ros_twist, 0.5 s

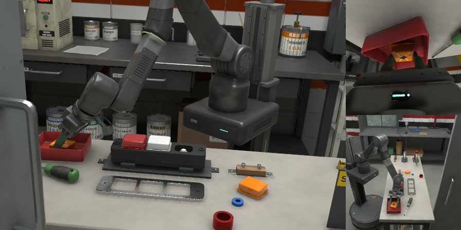R 655 -208 31, 20 -53 -82, 93 36 0, 51. Base. Camera 1318 695 546, -75 -56 -36, -62 79 5

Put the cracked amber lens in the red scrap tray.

twist: {linear: {x: 0.000, y: 0.000, z: -0.003}, angular: {x: -0.01, y: -0.01, z: 0.00}}
gripper: {position: 0.066}
cmd_vel: {linear: {x: 0.000, y: 0.000}, angular: {z: 0.000}}
